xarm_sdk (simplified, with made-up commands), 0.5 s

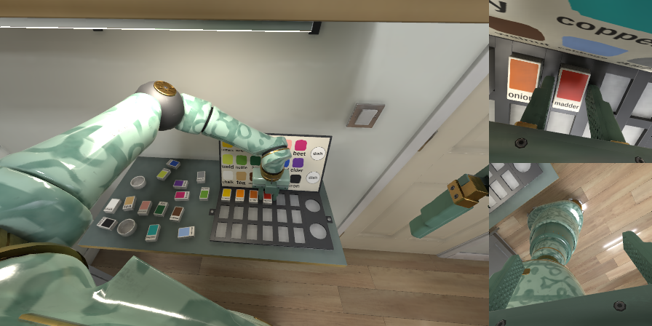R 294 -186 346, 0 0 -100, 0 -100 0, 110. L 475 106 25, 0 0 -100, 34 -94 0, 36. Base. Head 24 46. Camera 113 33 565, 63 28 -72, 41 -91 0
right.set_servo_cartesian([294.3, -186.1, 346.0, -180.0, 0.1, 0.0])
right.set_gripper_position(850)
left.set_servo_cartesian([474.9, 106.0, 25.1, 179.9, 0.0, 20.2])
left.set_gripper_position(278)
base.move(0.0, 0.0, 0.0)
head.move(24.0, 46.0)

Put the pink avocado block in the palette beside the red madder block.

right.set_servo_cartesian([294.3, -186.0, 346.1, -180.0, 0.1, 0.0])
left.set_servo_cartesian([471.9, 113.1, 51.4, 179.9, 0.1, 20.2])
base.move(0.1, 0.1, 0.0)
head.move(23.9, 45.9)
